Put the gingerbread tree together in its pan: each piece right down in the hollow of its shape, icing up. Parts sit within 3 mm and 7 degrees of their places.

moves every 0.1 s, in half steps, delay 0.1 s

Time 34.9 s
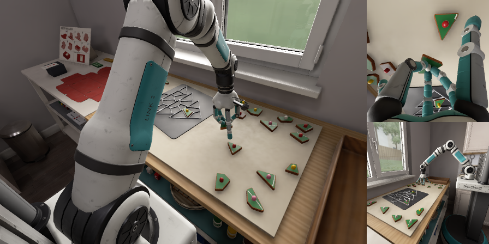C540 R534634414507600496408508538011t500488647i603467638m508511646r492512646l394465635e492513342

R415498592500522500500
R417500588502522499500
R423504578503520501500
R436508567501516502500
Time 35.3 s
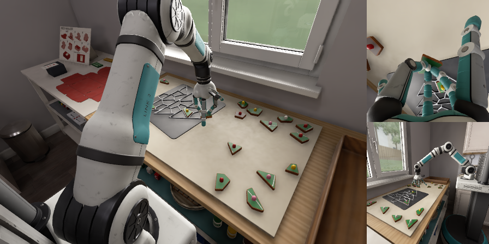C540 R516635434507600495415509553011t500488647i603467638m508511646r492512646l394465635e485521352

R452512550501512502500
R466518534503510501500
R481516519
R493510508
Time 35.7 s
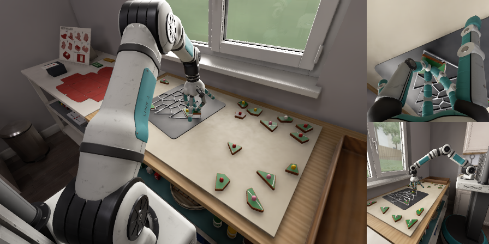C540 R507639443507600495419508559011t500488647i603467638m508511646r492512646l394465635e482527358

hold
R499498498
hold
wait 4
R502504495497504499500
